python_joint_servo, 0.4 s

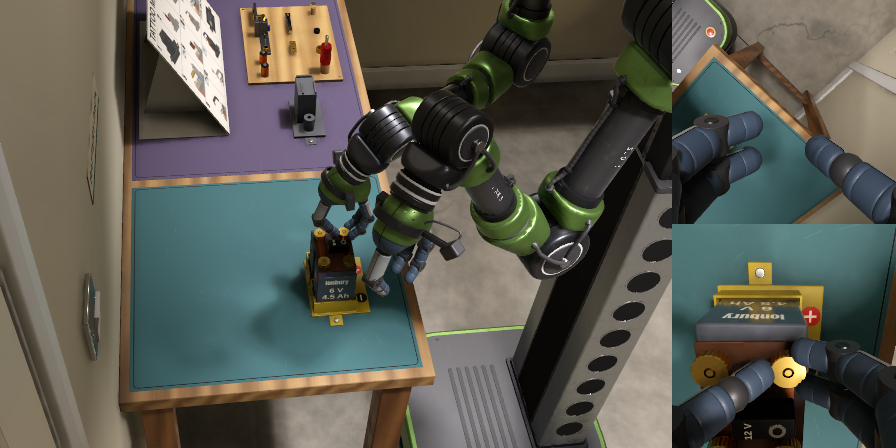R joints -37 -1 99 -20 -66 -145, 442 13 127, -4 0 -100, -99 -10 4, 10, tips 0 -14 144, 12 13 145, -12 14 145. L joints 15 11 139 -17 -111 -167, 440 349 412, 0 0 -100, 77 64 0, 25, tips 0 21 145, 12 -21 147, -12 -20 147. Torso joints 829. Base. Camera 677 1080 1365, -14 -65 -75, -99 14 6
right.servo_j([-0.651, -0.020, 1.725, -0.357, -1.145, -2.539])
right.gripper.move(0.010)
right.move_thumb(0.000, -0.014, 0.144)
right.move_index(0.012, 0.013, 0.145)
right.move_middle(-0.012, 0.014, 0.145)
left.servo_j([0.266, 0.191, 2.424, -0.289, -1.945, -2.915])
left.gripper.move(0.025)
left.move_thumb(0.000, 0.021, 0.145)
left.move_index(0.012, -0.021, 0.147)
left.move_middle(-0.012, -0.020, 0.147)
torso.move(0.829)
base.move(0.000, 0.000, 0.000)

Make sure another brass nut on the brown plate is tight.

right.servo_j([-0.697, 0.030, 1.672, -0.555, -1.347, -2.112])
right.gripper.move(0.000)
right.move_thumb(0.000, 0.007, 0.134)
right.move_index(0.012, -0.001, 0.139)
right.move_middle(-0.012, -0.002, 0.138)
left.servo_j([0.268, 0.191, 2.423, -0.288, -1.944, -2.915])
left.move_thumb(0.000, 0.021, 0.146)
left.move_index(0.012, -0.020, 0.147)
